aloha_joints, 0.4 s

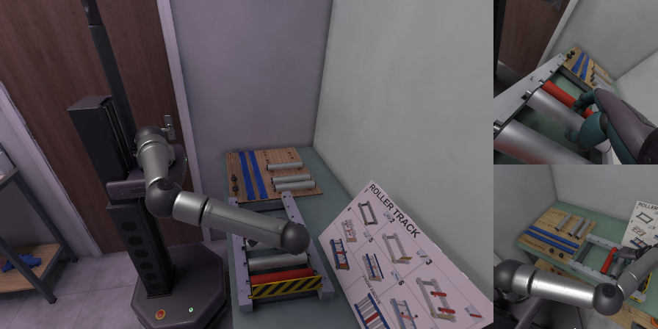R joints 73 92 77 53 -41 96 -113, 468 -314 81, 0 16 -99, 1 99 16, 31, tips 16 23 124, 25 69 125, 7 70 125, -10 43 55, -22 42 51. Torso joints 734. Base. Camera 325 -833 745, 9 83 -55, 99 -13 -3
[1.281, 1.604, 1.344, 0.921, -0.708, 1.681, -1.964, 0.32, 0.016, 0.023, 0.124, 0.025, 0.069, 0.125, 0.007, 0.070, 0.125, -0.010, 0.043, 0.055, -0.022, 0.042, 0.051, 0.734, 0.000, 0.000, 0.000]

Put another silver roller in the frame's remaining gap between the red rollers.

[1.270, 1.634, 1.323, 0.900, -0.721, 1.662, -1.997, 0.17, 0.022, 0.066, 0.104, 0.021, 0.046, 0.117, 0.006, 0.049, 0.116, -0.010, 0.043, 0.055, -0.022, 0.042, 0.051, 0.734, 0.000, 0.000, 0.000]
